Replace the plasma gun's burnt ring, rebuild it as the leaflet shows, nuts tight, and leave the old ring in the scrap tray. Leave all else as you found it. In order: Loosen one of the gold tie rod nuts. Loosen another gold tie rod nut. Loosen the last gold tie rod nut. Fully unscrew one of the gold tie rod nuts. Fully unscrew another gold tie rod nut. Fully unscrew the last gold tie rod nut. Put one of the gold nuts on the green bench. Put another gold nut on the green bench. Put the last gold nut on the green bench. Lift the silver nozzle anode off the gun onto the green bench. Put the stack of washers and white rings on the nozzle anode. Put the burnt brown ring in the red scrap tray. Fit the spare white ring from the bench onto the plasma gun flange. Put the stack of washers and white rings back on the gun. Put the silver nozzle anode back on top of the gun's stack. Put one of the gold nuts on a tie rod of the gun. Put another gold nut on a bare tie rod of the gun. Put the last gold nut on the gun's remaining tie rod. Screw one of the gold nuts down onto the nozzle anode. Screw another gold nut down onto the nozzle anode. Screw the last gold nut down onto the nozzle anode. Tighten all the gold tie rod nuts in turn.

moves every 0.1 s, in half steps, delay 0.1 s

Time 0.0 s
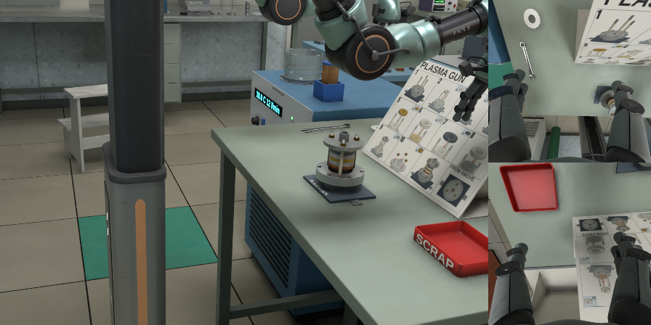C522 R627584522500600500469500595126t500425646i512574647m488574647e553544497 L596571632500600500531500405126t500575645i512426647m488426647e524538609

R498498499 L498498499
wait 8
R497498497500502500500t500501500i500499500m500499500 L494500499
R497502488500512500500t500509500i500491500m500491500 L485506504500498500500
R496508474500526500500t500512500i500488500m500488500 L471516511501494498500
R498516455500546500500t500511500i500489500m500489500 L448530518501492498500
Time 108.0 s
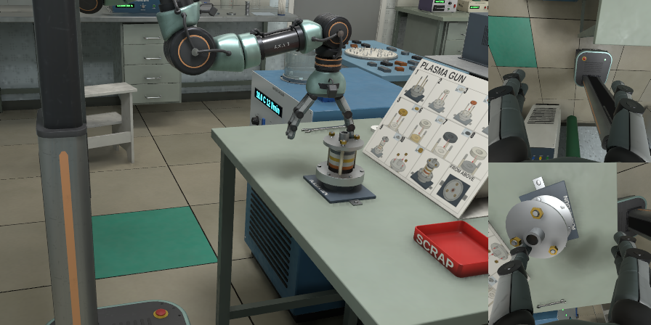C522 R551605563501600501401501490125t500432648i512574647m488574646e476556537 L462583681500600500531500405126t500575645i512426647m488426647e386545684

Rt500499500
R499504493t500497499
R491504511499518502500t500496498
R482504536499542502500t500494498
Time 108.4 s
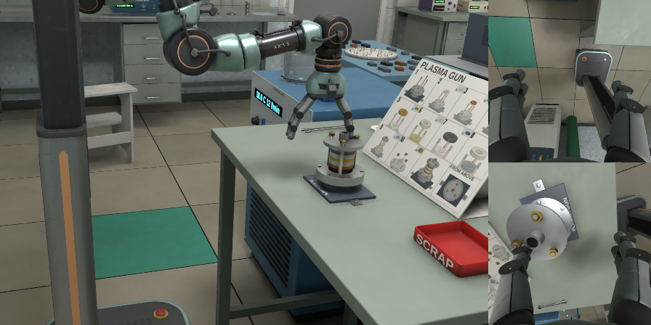C522 R550605564501600501400501496126t500431648i512574647m488574646e475556538 L462583680500600500531500405126t500575645i512426647m488426647e386545684

R508502556501556503500t500495498
R553500568501558503500t500497499
R570500534499558502500t500498499
R562498479499558502500t500498499
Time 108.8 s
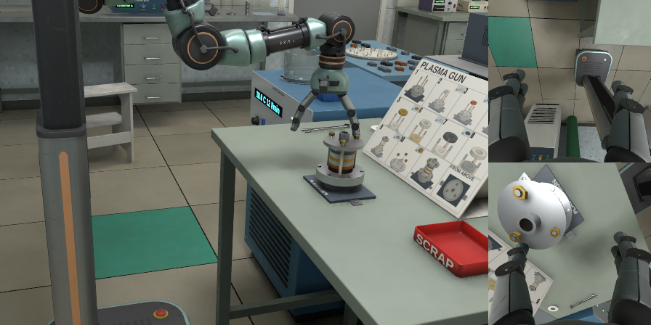C522 R558606575500600500407500537126t500426646i512574647m488574646e483553549 L462583681500600500531500405126t500575645i512426647m488426647e386545684

R519498458502558501500
R468496479503558499500
R466496513500558500500
R501498542500556500500t500502501
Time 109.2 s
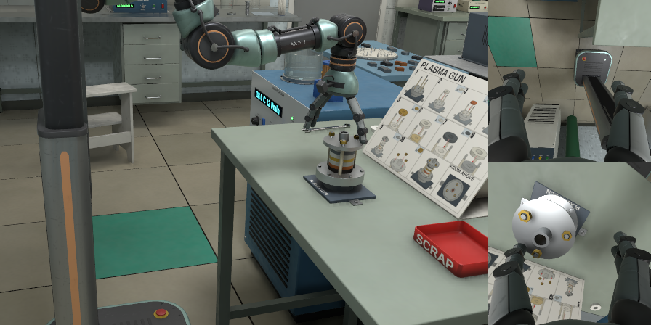C522 R559606570500600501429500570126t500423645i512574647m488574646e484553545 L463583680499600500531500405126t500575645i512426647m488426647e385544684

R517500536500526500500
R509500509500488500500
R498500490500464500500
R491498485502456501500t500504502
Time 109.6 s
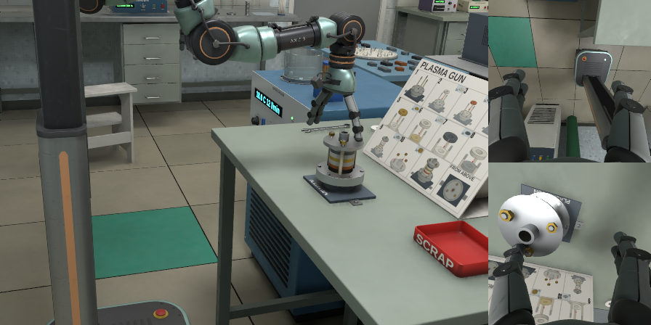C522 R560606574500600500434500575126t500422644i512574647m488574646e485552549 L463583681499600500531500405126t500575645i512426647m488426647e386545684

R488498488502454501500
R486498492502454501500t500504502
R484498493500454500500t500505502
R482500492500456500500
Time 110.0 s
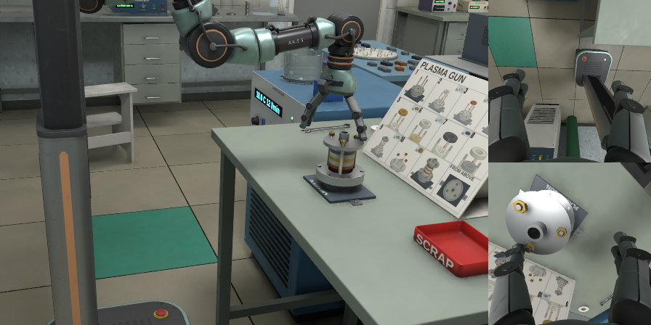C522 R558605572500600500415500553126t500422644i512574647m488574646e484553547 L462583680500600500531500405126t500575645i512426647m488426647e385545684

R477500488502456501500t500507503
R475500482502456501500
R473500477500456500500t500508503
R471500472499456502500t500509504
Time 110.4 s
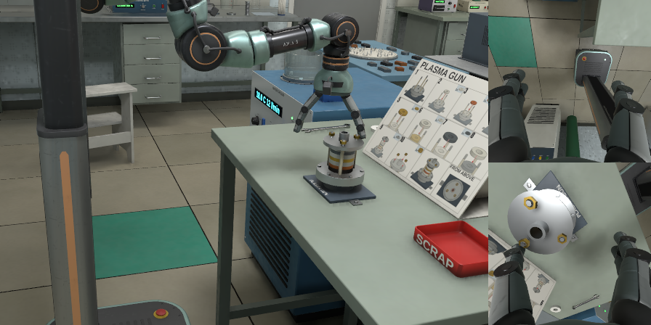C522 R556605569501600501403500524126t500421644i512574647m488574646e480555545 L463583680499600500531500405126t500575645i512426647m488426647e385545684

R474500464499458502500t500510504
R477500459499460502500t500511504
R473502481499490502500t500511504
R473502516499532502500
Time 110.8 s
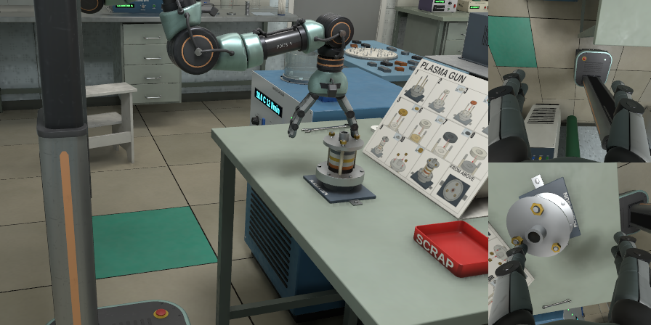C522 R551605565500600501400500496126t500428647i512574647m488574646e476556539 L462584681500600500531500405126t500575645i512426647m488426647e385544684

R505500548499556502500
R552502565499560502500t500503501
R574502535499560502500t500501500
R564502480499558502500t500498499
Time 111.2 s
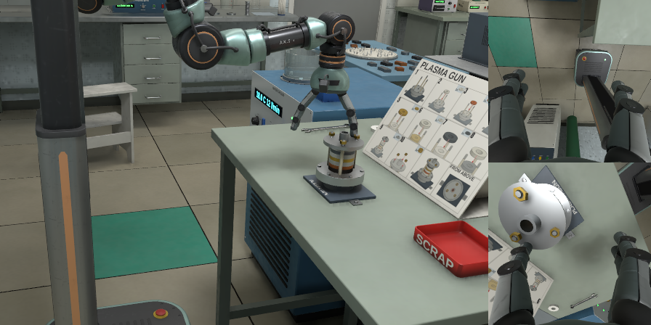C522 R556605574500600501405500533126t500432648i512574647m488574646e480554548 L462583680500600500531500405126t500575645i512426647m488426647e386545684

R520500461500558500500t500497499
R469498477503558499500t500495498
R464496512503558499500t500495498
R497498540500558500500
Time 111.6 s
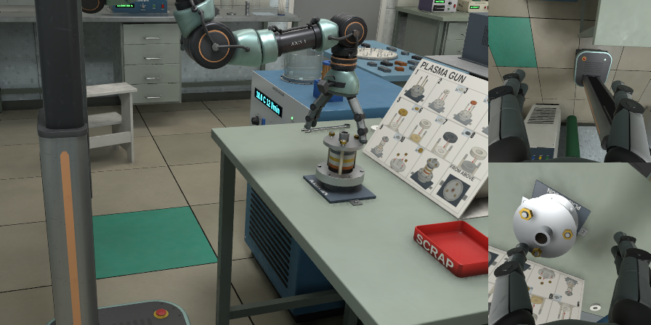C522 R558605571500600501432500573126t500425645i512574647m488574646e483554546 L462583680500600500531500405126t500575645i512426647m488426647e385544684

R516500538499528502500
R508500510499488502500
R499500488502464501500t500501501
R491500485503456499500
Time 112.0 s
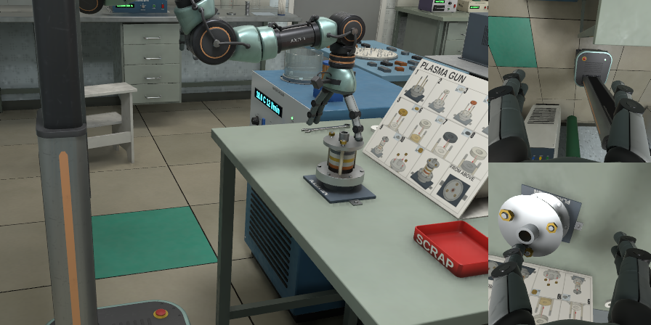C522 R560606575500600499436500577126t500422644i512574647m488574646e485552550 L462583681500600500531500405126t500575645i512426647m488426647e386545684

R486498487503456499500t500504502
R483498488500456500500t500504502
R483498490500458500500t500505502
R482500492500458500500t500506503
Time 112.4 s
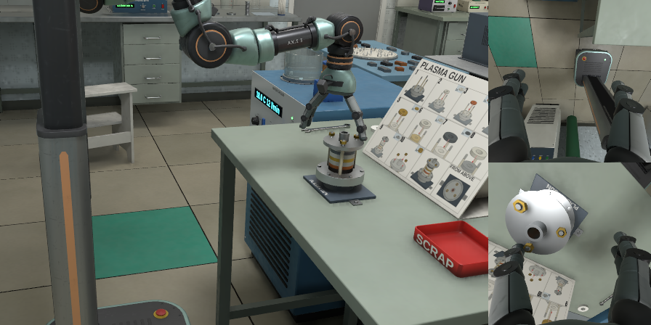C522 R558605572500600500413500549126t500421644i512574647m488574646e482554547 L462583680500600500531500405126t500575645i512426647m488426647e385545684

R479500488499456502500t500507503
R475500482499458502500t500508503
R474500475500458500500t500508503
R475500469500460500500t500508503
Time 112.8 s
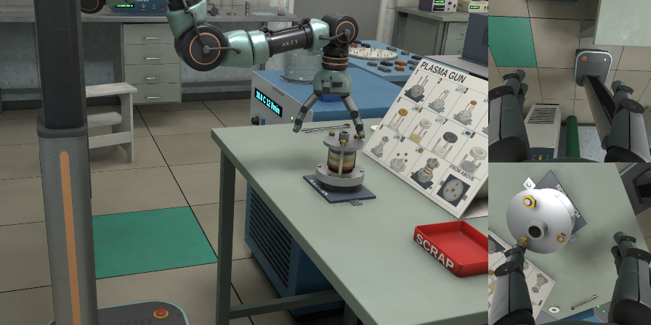C522 R555605569501600501402501519126t500423645i512574647m488574646e479555544 L462583681499600500531500405126t500575645i512426647m488426647e385545684

R478500462499460502500t500508503
R483500455499462502500
R484500467499474502500t500503501
R483502488t500501500
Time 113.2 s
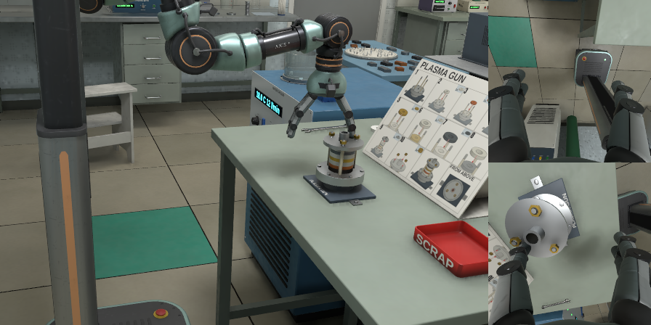C522 R551605564500600501400501492126t500430647i512574647m488574646e476556539 L462583681500600500531500405126t500575645i512426647m488426647e385544684

R486502502499500502500t500499500
Rt500499500
hold
Rt500499500
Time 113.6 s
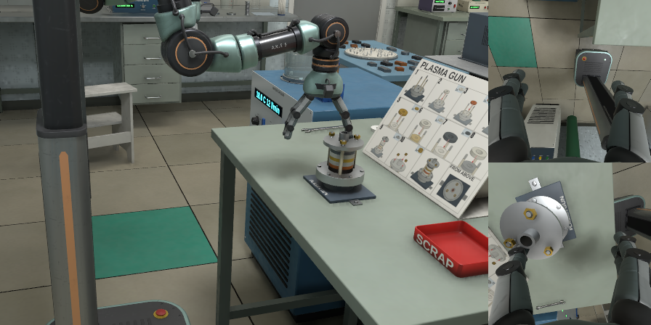C522 R549605563500600500400500491126t500427646i512574647m488574646e474557538 L462583680500600500531500405126t500575645i512426647m488426647e386545684

Rt500501500i500498500m500498500
R498488499t500509499i500490500m500490500
R499470497t500511499i500488500m500488500
R507462490500516500500t500510499i500489500m500489500
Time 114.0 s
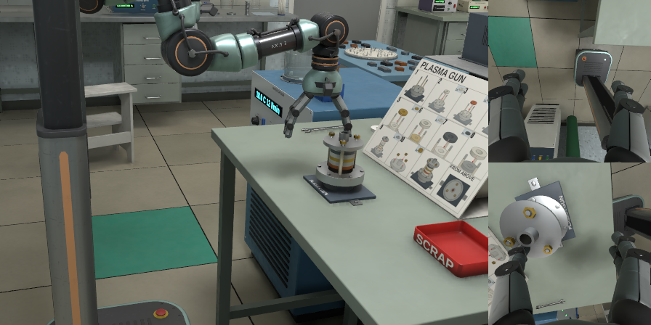C522 R549604564500600500400500491120t500431646i512568647m488568647e474556538 L462583680500600500531500405126t500575645i512426647m488426647e386545684

R513470480500540500500t500508499i500489499m500489499
R523482464500568500500t500507500i500489500m500489500
R531490450500590500500t500506500i500496500m500495500
R528496453500586500500t500506500i500495500m500495500
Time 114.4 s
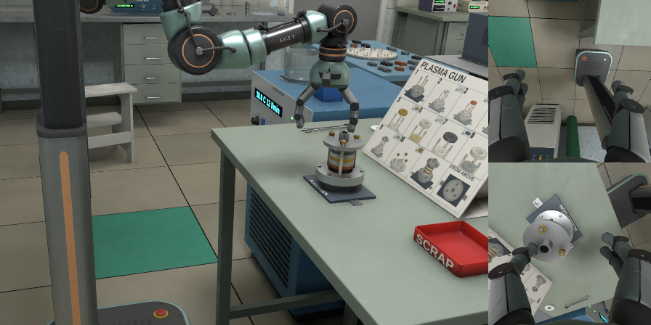C522 R554598557500600500407500537094t500443646i512554647m488554647e480555532 L462583681500600500531500405126t500575645i512426647m488426647e386545684

R523498464500566500500t500499500i500499500m500498500
R512498479500540500500t500501501i500494500m500494500
Rt500501500i500498500m500499500
Rt500502500m500498500
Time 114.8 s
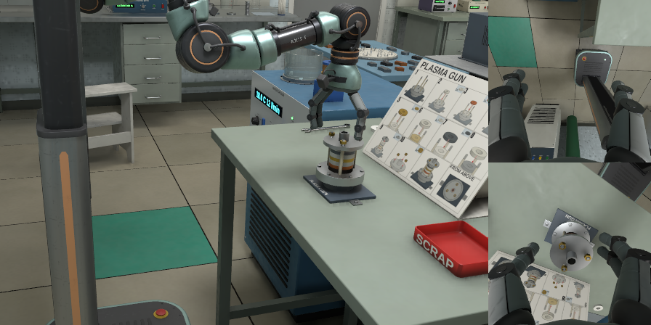C522 R557598552500600500424500566089t500444646i512550647m488550647e483553527 L462583680500600500531500405126t500575645i512426647m488426647e386545684

Rt500509500i500494500m500494500
Rt500501500i500501500m500501500
Rt500501500
R500498500
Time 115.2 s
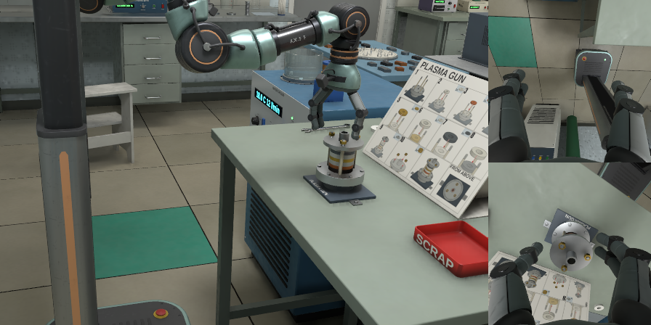C522 R557598552500600500424500565084t500448646i512549647m488549647e483553527 L462583680500600500531500405126t500575645i512426647m488426647e386545684

R499498502
hold
hold
hold
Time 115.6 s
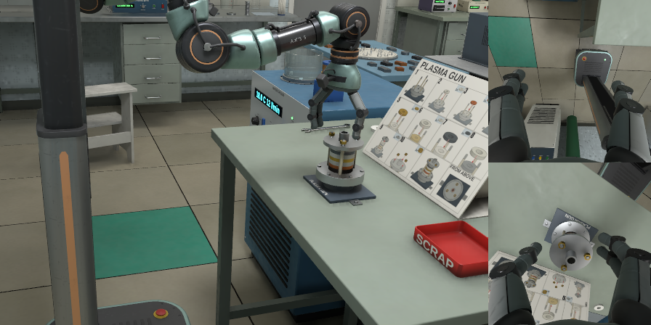C522 R557598552500600500424500565086t500448646i512551647m488551647e483553528 L462583680500600500531500405126t500575645i512426647m488426647e386545684

hold
R498498499
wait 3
R506498505500520500500t500505500i500495500m500495500
R518498513500542500500t500512493i500488493m500488493
R530498520500568500500t500512493m500488492
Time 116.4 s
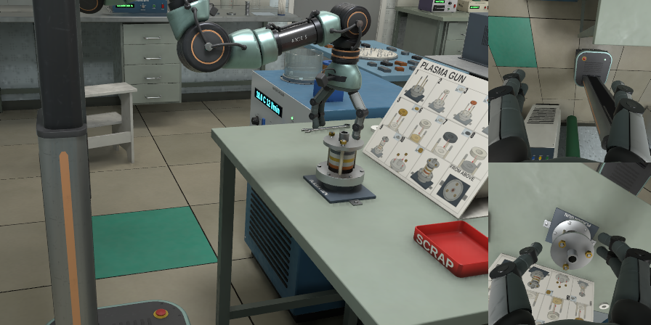C522 R559598554500600500435500576077t500452645i512546646m488546646e485553530 L462583680500600500531500405126t500575645i512426647m488426647e386545684

R540500529500590500500t500508492i500487486m500487486
R544500533500598500500t500506493i500488489m500488489
R543498530500596500500t500511490i500489491m500489492
R533498524500578500500i500490496m500489497
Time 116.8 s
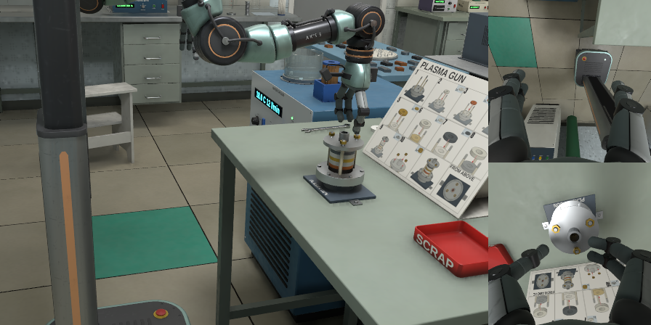C522 R567598559499600500490499599052t500462636i512531633m488531633e491550536 L462583680500600500531500405126t500575645i512426647m488426647e386545684

R521498516501554498500i500490499m500490499
R510498507501530498500t500504498i500489500m500489500
Rt500503500i500495500m500495500
Rt500504500i500495500m500496500
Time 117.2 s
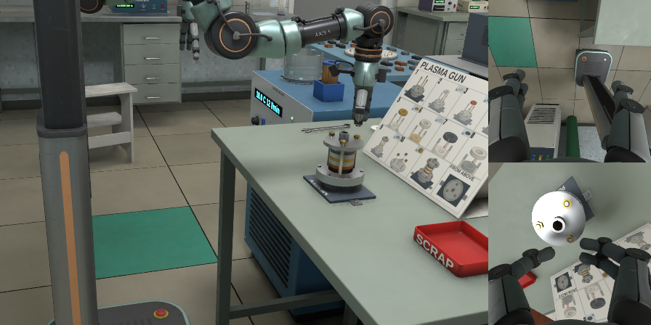C522 R572598562500600501524499597030t500472629i512519631m488519631e496548540 L462583680500600500531500405126t500575645i512426647m488426647e385545684

Rt500504501m500498500
R498498499t500507500
hold
Rt500506500
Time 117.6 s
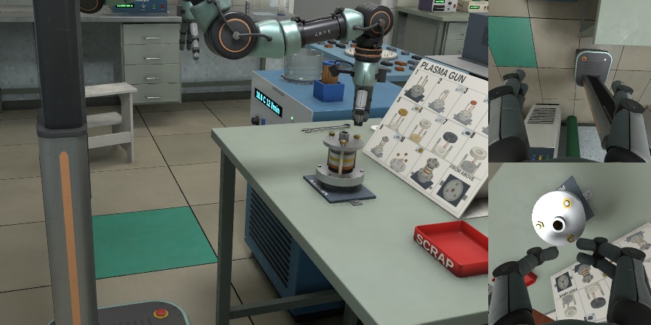C522 R572598562500600501524499597022t500478630i512517631m488517631e496548540 L462583680500600500531500405126t500575645i512426647m488426647e385545684

Rt500500499i500499499m500499499
Rt500502498i500497498m500497498
Rt500500499i500499500m500499500
Rt500503499i500498499m500498499
Rt500502501i500502501m500501501
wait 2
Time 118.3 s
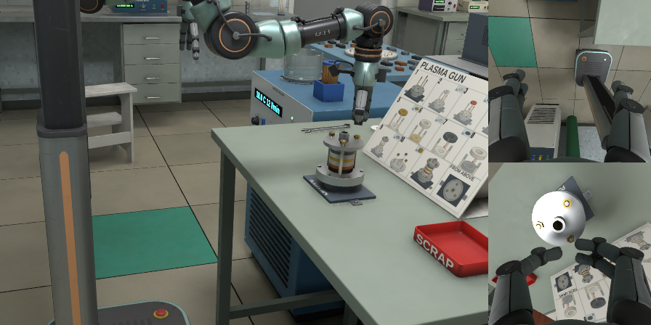C522 R572598562500600501524499597016t500482629i512516630m488515630e496548540 L462583680500600500531500405126t500575645i512426647m488426647e385545684

R498508499
R498524499m500501500
R496536498
R498542499
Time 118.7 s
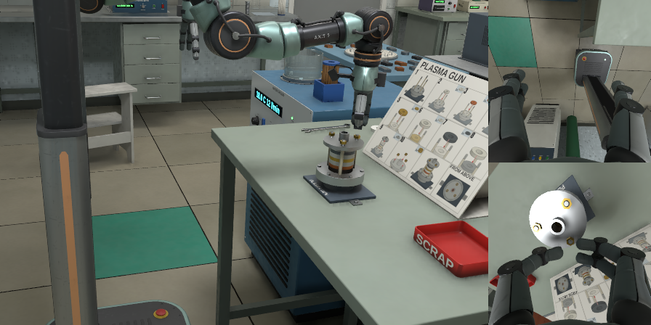C522 R572602563500600501524499597017t500483629i512517630m488516631e495548541 L462583680500600500531500405126t500575645i512426647m488426647e385545684

R498534499
R498522499
R496512498
hold
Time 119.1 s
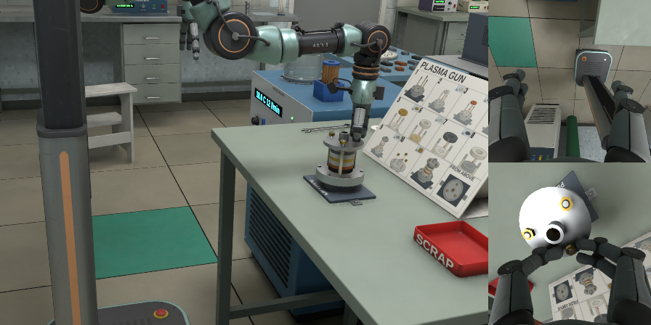C522 R572609562500600501524499597017t500483629i512517630m488517631e495548541 L462583680500600500531500405126t500575645i512426647m488426647e385545684

R498498499
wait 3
Rt500505500i500495500m500495500
hold
Ri500495500m500495500
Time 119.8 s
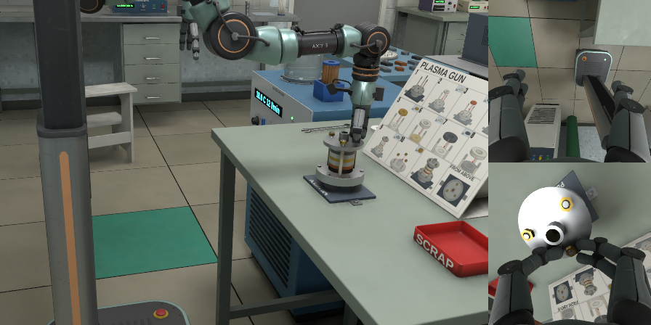C522 R572609562500600501524499597014t500485629i512515631m488515631e495548541 L462583680500600500531500405126t500575645i512426647m488426647e385545684

Rt500503500i500495500m500495500
Rt500503500i500495500m500495500
Rt500503500i500495500m500495500
Rt500498500i500495500m500495500
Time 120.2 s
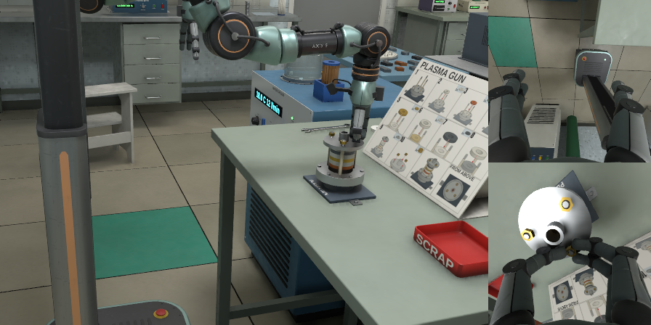C522 R572609562500600501524499597005t500488630i512510631m488509631e495548541 L462583680500600500531500405126t500575645i512426647m488426647e385545684

Rt500499500i500497500m500499500
Rt500503498i500498498m500498498
Rt500507496i500497497m500497497
Rt500509495i500495496m500495496
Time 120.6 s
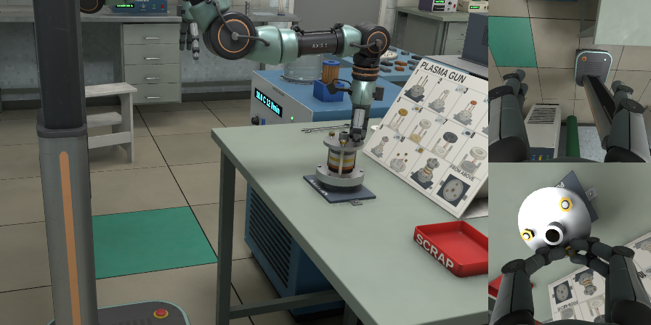C522 R572609563500600501524499597003t500488629i512508631m488507631e495548541 L462583680500600500531500405126t500575645i512426647m488426647e385545684

Rm500495497
hold
R498496499t500506497i500494497m500495498
R498494499500492500500
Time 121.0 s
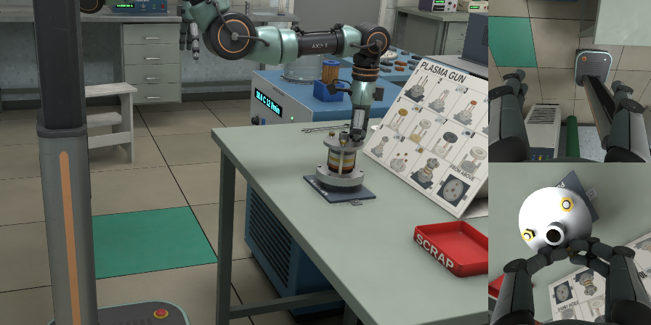C522 R572609562500600501524499597001t500490628i512508630m488507630e495548541 L462583680500600500531500405126t500575645i512426647m488426647e385545684

R500494500500468500500
R500496500500448500500
R498498499500442500500
R498498499500440500500
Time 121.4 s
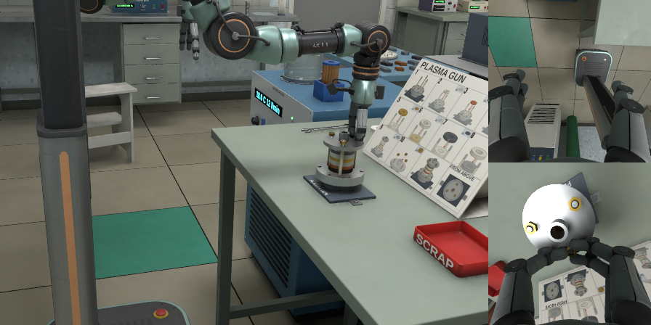C522 R572608562500600501503499600000t500490628i512508630m488507630e495548541 L462583680500600500531500405126t500575645i512426647m488426647e385545684

R500498500500440500500
R500498500501442498500
R498498499501442498500
R499498497500450500500
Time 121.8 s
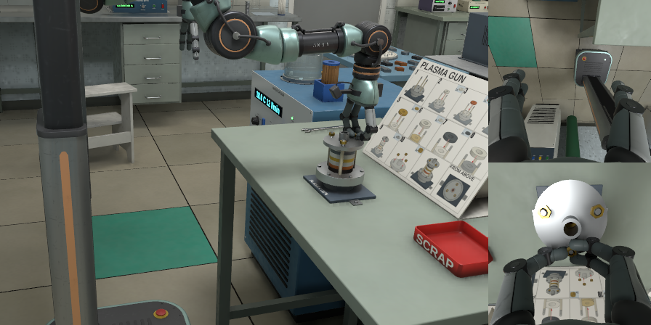C522 R572608563500600501454499589000t500490628i512507630m488507630e495548541 L462583680500600500531500405126t500575645i512426647m488426647e385545684

R499496497500474500500
R498494499
R498494499
R498494499
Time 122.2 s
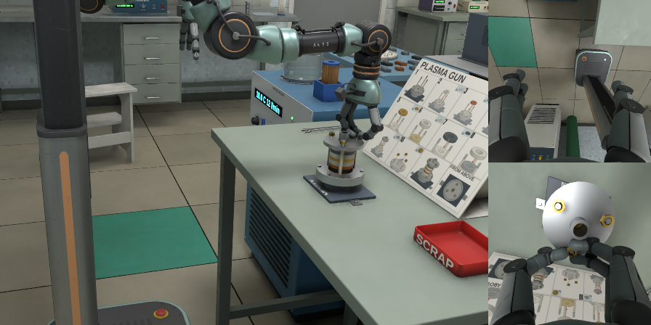C522 R572608563500600501439499579000t500490628i512507630m488507630e495548541 L462583680500600500531500405126t500575645i512426647m488426647e385545684

R498494499
hold
hold
R498490499
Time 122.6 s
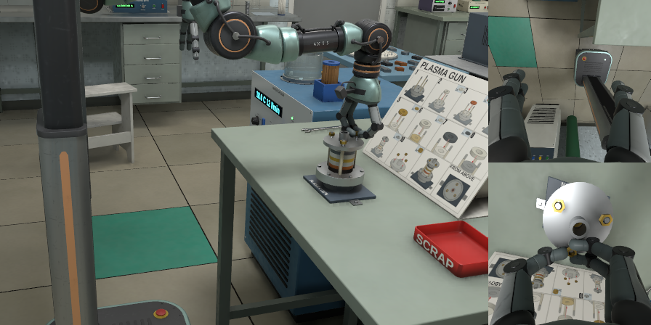C522 R572607563500600501439499580000t500490628i512507630m488507630e495548541 L462583680500600500531500405126t500575645i512426647m488426647e385545684

R499482497
R496472494
R492468488
R479480464
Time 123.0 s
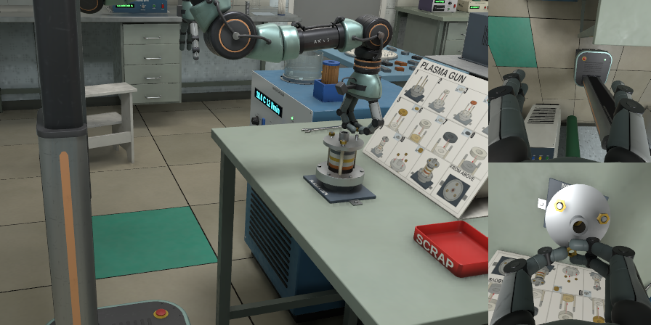C522 R572603562500600501439499580000t500490628i512507630m488507630e495548540 L462583680500600500531500405126t500575645i512426647m488426647e385545684

R465492436
R453498413
R446498397
R446500397
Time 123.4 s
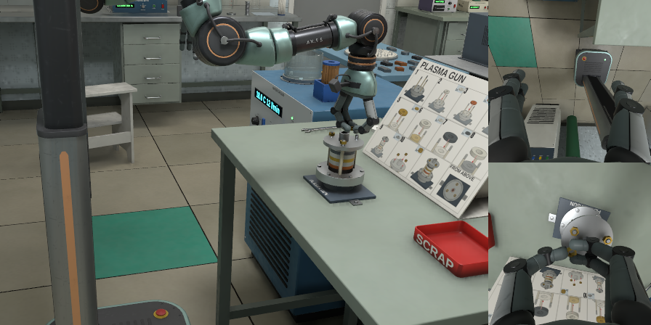C522 R564601547500600501439500580000t500490628i512507630m488507630e486551522 L462583680500600500531500405126t500575645i512426647m488426647e385544684

R449504405
R457514424
R468528444
R481550465
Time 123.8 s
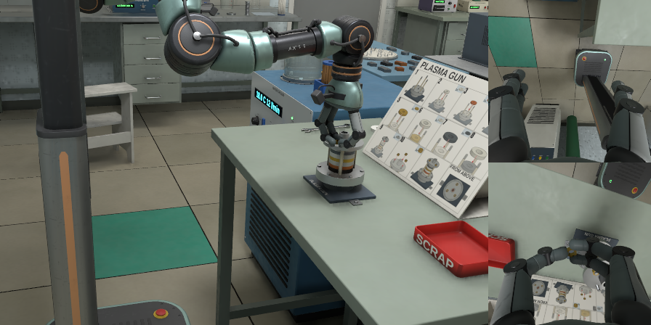C522 R554604528500600501439499580000t500490628i512507630m488507630e478547503 L462583680500600500531500405126t500575645i512426647m488426647e386545684

R487568479
R493582490
R496590498
R497590501498500499500
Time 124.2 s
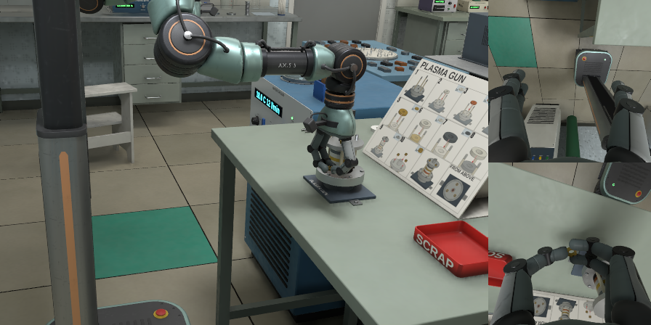C522 R552620524499600501440499580000t500490628i512507630m488507630e476549508 L462583680500600500531500405126t500575645i512426647m488426647e386545684

R496588500
R498566499
R498542499
R498524499
